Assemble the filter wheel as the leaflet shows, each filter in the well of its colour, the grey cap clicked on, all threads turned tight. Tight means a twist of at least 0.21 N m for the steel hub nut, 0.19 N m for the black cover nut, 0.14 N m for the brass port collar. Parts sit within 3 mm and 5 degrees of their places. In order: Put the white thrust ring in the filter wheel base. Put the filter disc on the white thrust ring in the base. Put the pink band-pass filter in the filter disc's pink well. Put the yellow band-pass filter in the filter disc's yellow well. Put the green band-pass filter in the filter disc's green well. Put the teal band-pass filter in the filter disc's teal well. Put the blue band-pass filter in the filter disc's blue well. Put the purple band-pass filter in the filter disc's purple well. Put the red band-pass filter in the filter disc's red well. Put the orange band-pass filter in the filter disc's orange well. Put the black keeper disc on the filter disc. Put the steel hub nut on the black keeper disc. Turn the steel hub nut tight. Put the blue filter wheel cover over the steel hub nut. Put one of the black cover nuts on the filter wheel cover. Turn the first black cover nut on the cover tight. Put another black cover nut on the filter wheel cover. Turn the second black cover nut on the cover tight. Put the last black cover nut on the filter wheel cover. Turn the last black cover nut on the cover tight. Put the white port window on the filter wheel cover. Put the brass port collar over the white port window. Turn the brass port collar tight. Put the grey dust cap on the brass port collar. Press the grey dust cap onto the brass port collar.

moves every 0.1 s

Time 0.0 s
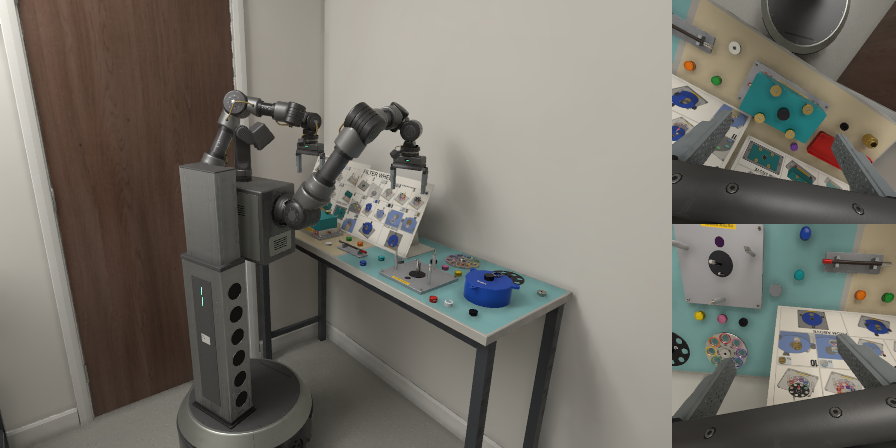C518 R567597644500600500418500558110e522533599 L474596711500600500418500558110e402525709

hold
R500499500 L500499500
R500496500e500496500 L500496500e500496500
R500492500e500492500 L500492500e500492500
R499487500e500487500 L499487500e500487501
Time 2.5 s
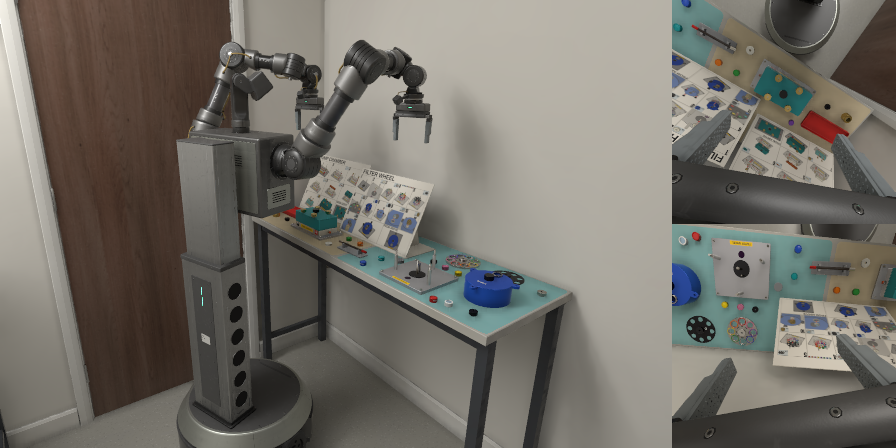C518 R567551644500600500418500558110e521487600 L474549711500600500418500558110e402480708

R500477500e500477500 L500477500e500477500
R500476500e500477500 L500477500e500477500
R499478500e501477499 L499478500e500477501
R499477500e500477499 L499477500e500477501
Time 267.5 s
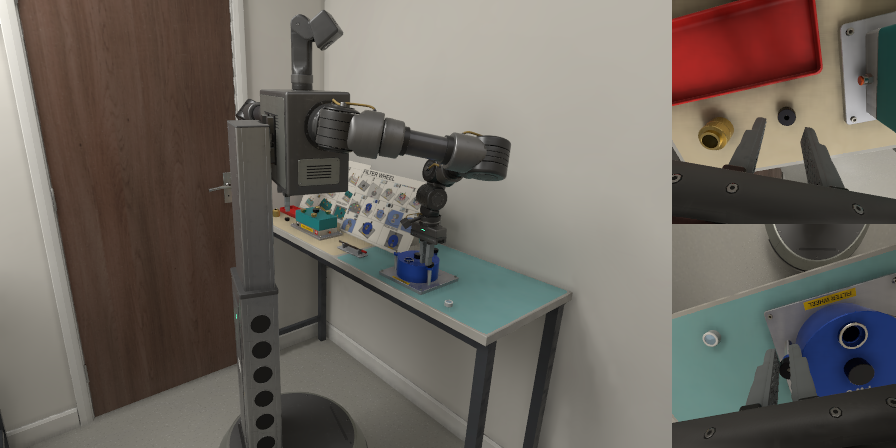C518 R573639575500600500446500584013e595547524 L444649759500600501519501402040e411536729

R508491505e500498502
R511498508e500499505
R512502509e500500506
R511505508
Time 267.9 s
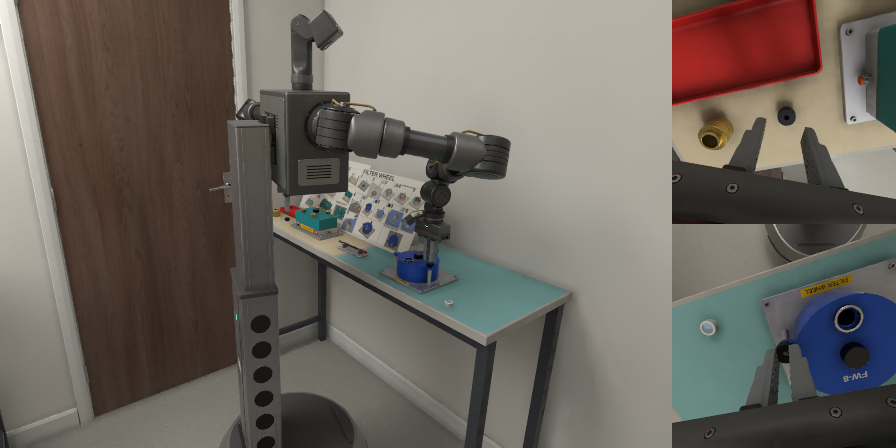C518 R577638578500600500446500584013e595547525 L444649759500600501519501402040e411536729

R508506506500496500500
R504505503500476500500
R501502500500455500500
R500500499500441500500
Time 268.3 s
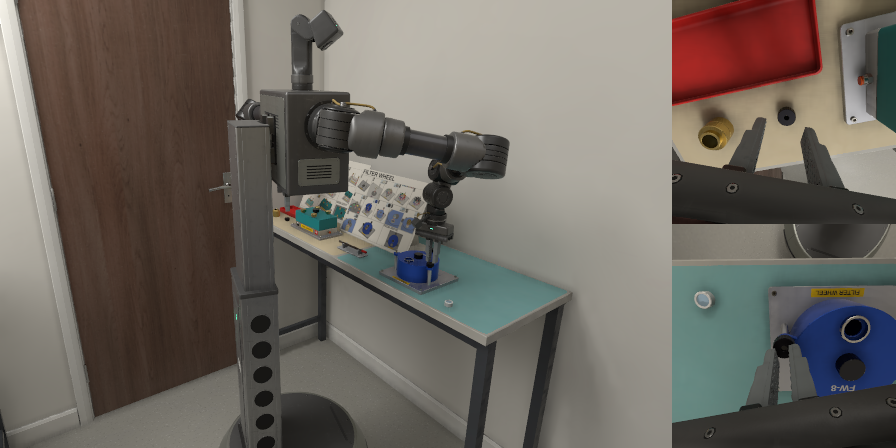C518 R579640579500600500418500558013e595547526 L444649759500600501519501402040e411536729

R500500500500438500500e502489504
R500500500501438501500
R500500500500438501500
R500500499500438500500
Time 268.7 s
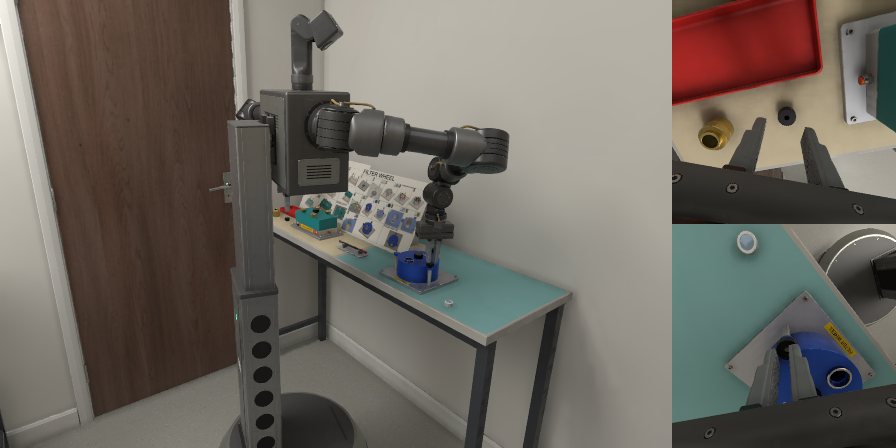C518 R579640579499600499402499478013e596543528 L444649759500600501519501402040e411536729

R500500500501437500500e501490505
R500499500501438500500
R500500500500438500500
R500500499500438500500e501489505
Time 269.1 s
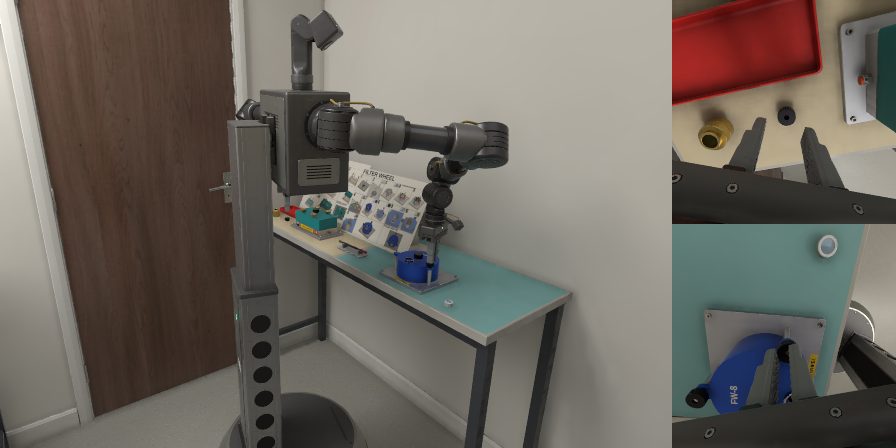C518 R579640579500600500450500413013e596540529 L444649759500600501519501402040e411536729

R500500500500442501500
R500500499500461500500
R500500500500482500500
hold
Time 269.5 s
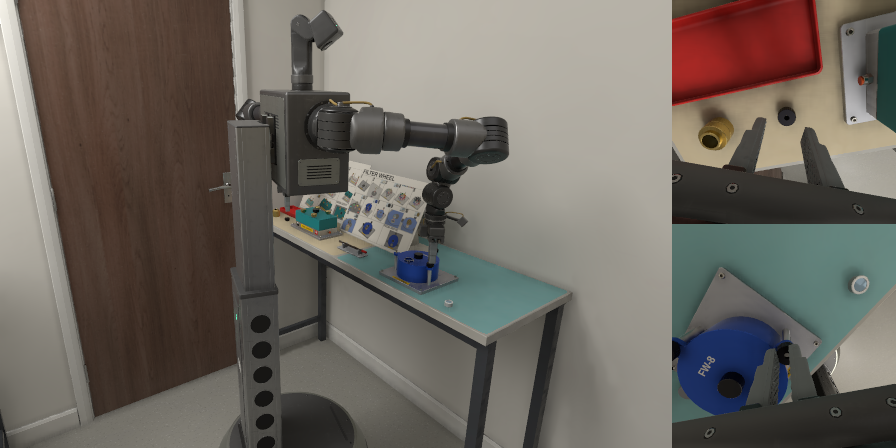C518 R579640579500600500494500400013e596537531 L444649759500600501519501402040e411536729

hold
hold
R499501499
R498504499
R498507498
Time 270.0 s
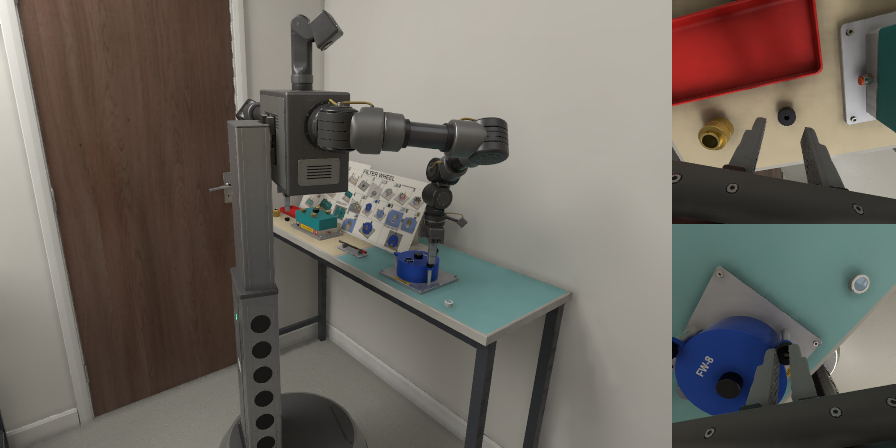C518 R578640579500600500493500400013e596538531 L444649759500600501519501402040e411536729

R499508499
R499510499
R499513499
R499515499500500501500
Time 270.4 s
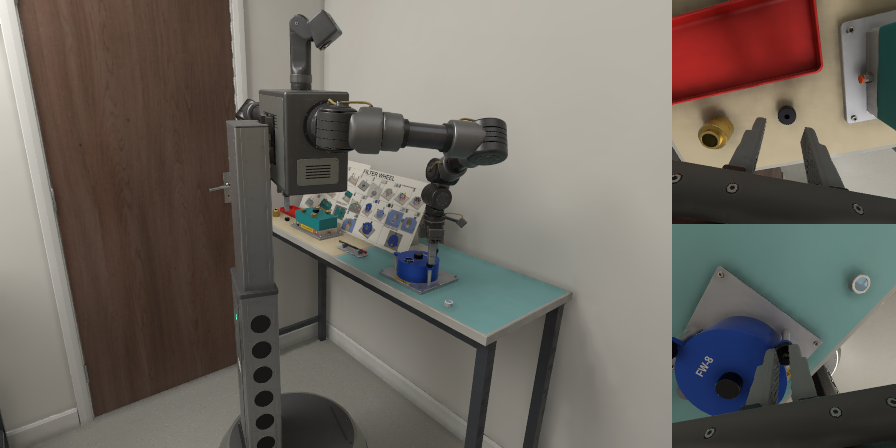C518 R578640579501600500493500400013e596538531 L443649759500600501519501402040e411536729

R499516499
R499517499
hold
R499517499500511501500
R499517499500531501500
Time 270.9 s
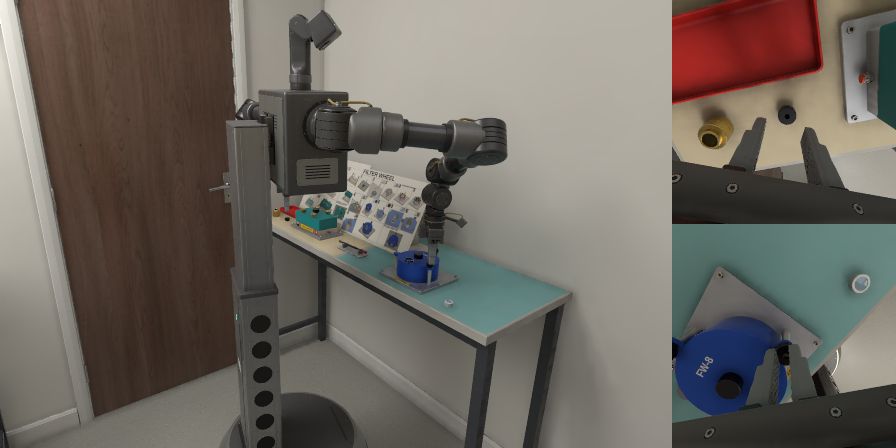C518 R578640579500600500490500401013e596538530 L443649759500600501519501402040e411536729

R499517499500548501500
R499517499500556501500
R499517500500558501500
R498517500500559500500
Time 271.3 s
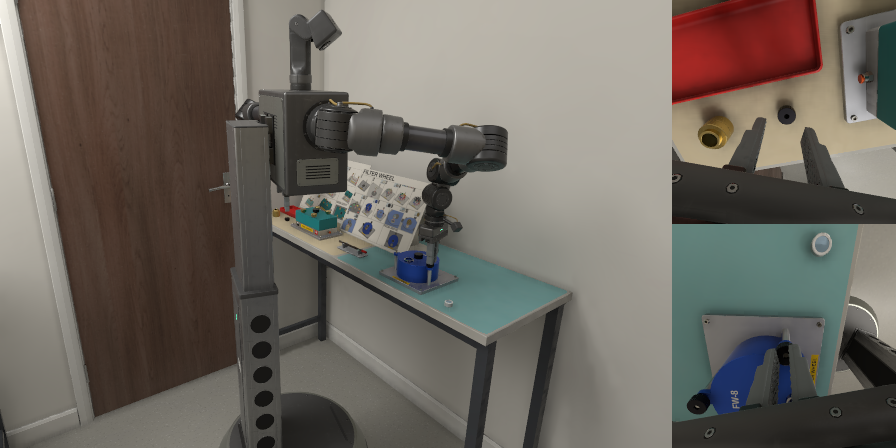C518 R578640578500600500430500428013e596543528 L443649759500600501519501402040e411536729

R498517501500559500500
R499517502500559501500
R499517503501559501500
R500516502500558500500
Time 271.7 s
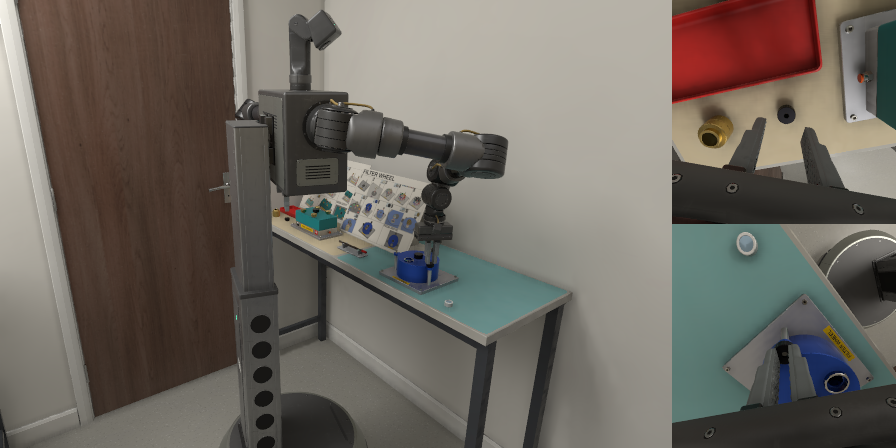C518 R578640578500600500400500497012e595547526 L443649759500600501519501402040e411536729

R501517501500558500500
R501517501500558500500
R503517501500559500500
R503517502500551500500
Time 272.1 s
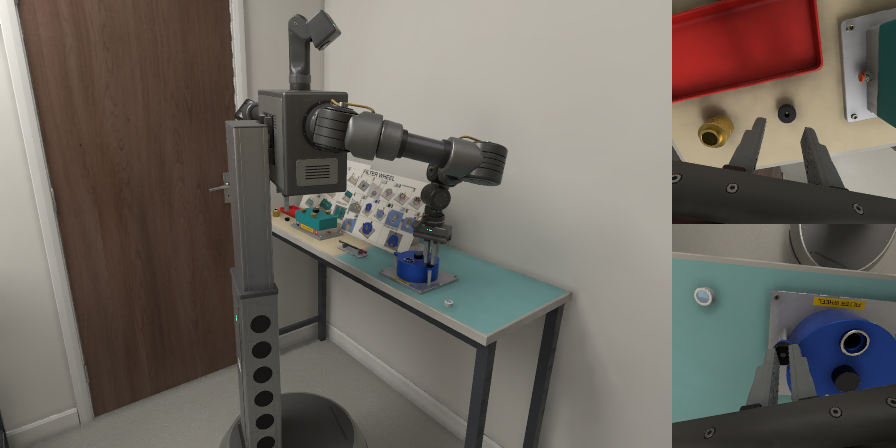C518 R577640578500600500424500565013e594552524 L443649759500600501519501402040e411536729

R503517501500533500500
hold
hold
hold
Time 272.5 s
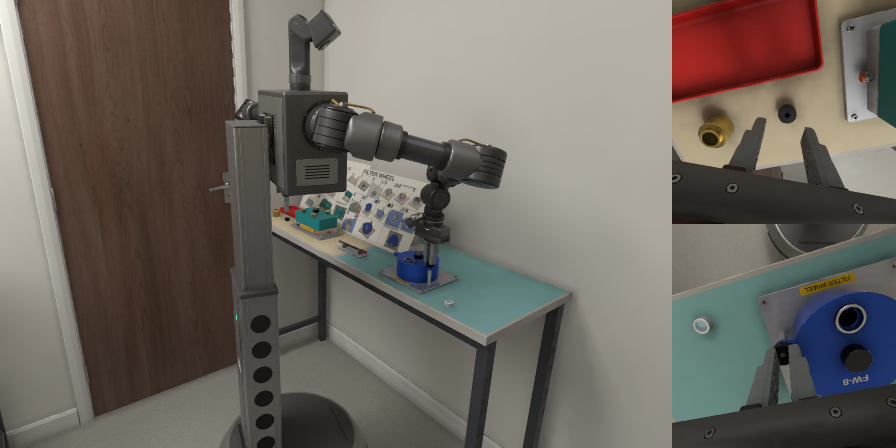C518 R577640578500600500444500583012e594553524 L443649759500600501519501402040e411536729

R503503500500501501500
R503504500500502501500e501495502
R504499500e502490503
R503495500e503486502
